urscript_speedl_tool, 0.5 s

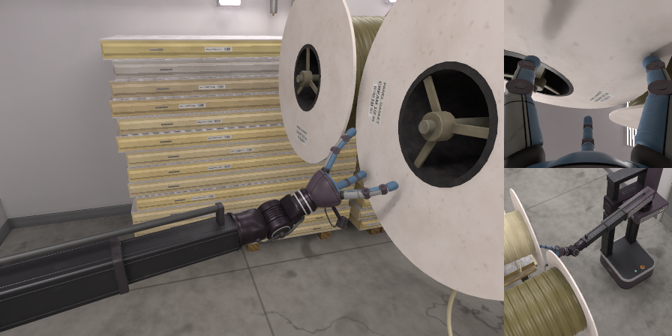R 264 280 629, 85 -49 18, -29 -17 94, 142, tips 0 -82 147, 75 47 143, -71 41 147. Camera 1633, 0 42 91, 100 -1 0

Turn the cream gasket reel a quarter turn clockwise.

speedl(in_tool([-0.059, 0.009, -0.101, 0.00, 0.00, 0.00]), a=5)
rq_move(0)
set_thumb([0.000, 0.000, 0.000])
set_index([-0.018, -0.006, 0.009])
set_middle([0.000, 0.000, 0.000])
